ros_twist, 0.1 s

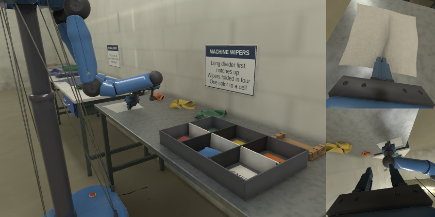R 454 -112 216, 22 88 -43, -97 24 0, 48. L 455 228 20, -3 67 -74, 100 4 0, 2. Base. Camera -175 -1385 512, 48 83 -29, 86 -51 -5

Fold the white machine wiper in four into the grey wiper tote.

right_twist: {linear: {x: 0.000, y: 0.000, z: 0.000}, angular: {x: 0.00, y: 0.00, z: 0.00}}
right_gripper: {position: 0.048}
left_twist: {linear: {x: 0.000, y: 0.000, z: 0.000}, angular: {x: 0.00, y: 0.00, z: 0.00}}
left_gripper: {position: 0.000}
cmd_vel: {linear: {x: 0.000, y: 0.000}, angular: {z: 0.00}}
